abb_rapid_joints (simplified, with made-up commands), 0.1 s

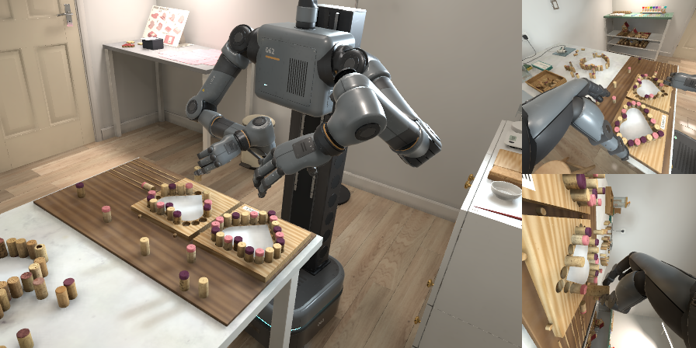R joints 26 26 -80 115 -40 -109 37, 426 -60 115, 41 -71 -57, 91 39 17, 6, tips 16 31 123, 25 62 125, 6 45 64, -14 43 57. L joints 21 60 8 101 99 -97 3, 512 329 282, -36 -36 -86, -82 57 10, 96, tips 17 13 122, 29 -106 123, 6 -107 125, -18 -107 121. Torso joints 630. Base. Camera 1107 771 675, -67 -58 -47, -68 74 6
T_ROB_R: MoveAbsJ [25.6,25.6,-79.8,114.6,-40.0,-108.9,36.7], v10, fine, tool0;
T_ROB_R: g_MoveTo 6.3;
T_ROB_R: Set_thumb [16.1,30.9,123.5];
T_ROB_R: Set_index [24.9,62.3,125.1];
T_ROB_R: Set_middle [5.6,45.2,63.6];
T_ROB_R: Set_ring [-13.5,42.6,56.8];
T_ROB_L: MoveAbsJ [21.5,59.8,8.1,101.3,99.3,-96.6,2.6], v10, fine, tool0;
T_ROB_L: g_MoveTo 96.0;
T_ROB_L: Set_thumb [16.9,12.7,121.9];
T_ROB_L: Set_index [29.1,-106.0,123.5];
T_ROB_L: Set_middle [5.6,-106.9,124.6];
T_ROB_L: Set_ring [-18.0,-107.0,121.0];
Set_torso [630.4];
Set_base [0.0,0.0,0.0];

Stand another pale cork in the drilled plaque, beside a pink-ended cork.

T_ROB_R: MoveAbsJ [25.1,25.5,-79.7,114.1,-40.3,-108.4,36.7], v40, fine, tool0;
T_ROB_R: g_MoveTo 0.0;
T_ROB_R: Set_thumb [19.2,35.9,122.5];
T_ROB_R: Set_index [23.9,56.3,123.1];
T_ROB_R: Set_middle [5.6,45.2,63.5];
T_ROB_R: Set_ring [-13.4,42.3,56.8];
T_ROB_L: MoveAbsJ [21.4,59.7,8.1,101.2,99.3,-96.5,2.6], v20, fine, tool0;
Set_base [0.1,0.0,0.0];
